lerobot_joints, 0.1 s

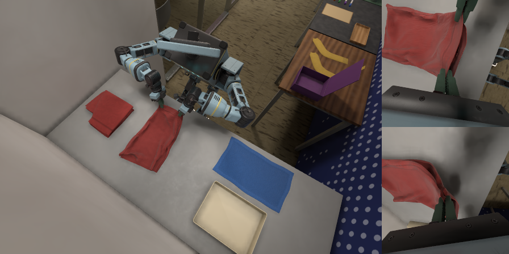R joints 134 27 -83 111 -86 77 -15, 480 -8 925, 17 34 -92, -96 -15 -23, 4. L joints 133 47 -78 126 92 -82 -5, 466 130 932, 28 -27 -92, -96 -13 -25, 4. Torso joints 282. Base. Camera 903 466 1907, -37 -21 -90, -56 82 4
{"right_j1.pos": 133.9, "right_j2.pos": 27.5, "right_j3.pos": -82.5, "right_j4.pos": 111.2, "right_j5.pos": -86.5, "right_j6.pos": 76.9, "right_j7.pos": -15.4, "right_grip.pos": 4, "left_j1.pos": 132.8, "left_j2.pos": 47.4, "left_j3.pos": -78.1, "left_j4.pos": 125.5, "left_j5.pos": 91.8, "left_j6.pos": -82.3, "left_j7.pos": -4.6, "left_grip.pos": 3, "t1.pos": 281.5, "forward.pos": 0.0, "left.pos": 0.0, "turn_left.pos": 0.0}

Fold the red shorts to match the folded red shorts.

{"right_j1.pos": 136.4, "right_j2.pos": 26.3, "right_j3.pos": -80.4, "right_j4.pos": 107.9, "right_j5.pos": -86.5, "right_j6.pos": 78.6, "right_j7.pos": -17.6, "right_grip.pos": 4, "left_j1.pos": 135.8, "left_j2.pos": 46.3, "left_j3.pos": -76.1, "left_j4.pos": 122.4, "left_j5.pos": 92.2, "left_j6.pos": -84.8, "left_j7.pos": -6.9, "left_grip.pos": 0, "t1.pos": 282.4, "forward.pos": 0.0, "left.pos": 0.1, "turn_left.pos": 0.0}
